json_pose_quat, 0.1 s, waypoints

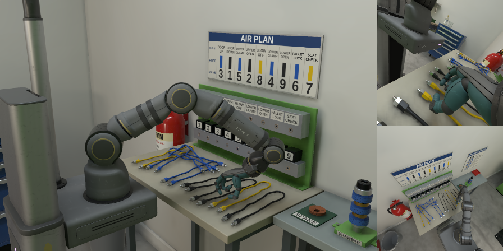R 358 -200 888, -35 0 -94, -17 98 6, 13, tips 14 21 90, 14 58 92, 5 37 63. Base. Camera -360 -957 1426, 58 76 -28, 80 -61 0
{"arm": {"position": [0.358, -0.200, 0.888], "rotation": [0.177, 0.090, -0.980, -0.016], "gripper": 0.013, "thumb": [0.014, 0.021, 0.090], "index": [0.014, 0.058, 0.092], "middle": [0.005, 0.037, 0.063]}, "base": [0.000, 0.000, 0.000]}

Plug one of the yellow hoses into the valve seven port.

{"arm": {"position": [0.347, -0.201, 0.865], "rotation": [0.176, 0.045, -0.979, -0.091], "gripper": 0.012, "thumb": [0.014, 0.022, 0.090], "index": [0.014, 0.058, 0.091], "middle": [0.005, 0.037, 0.062]}}
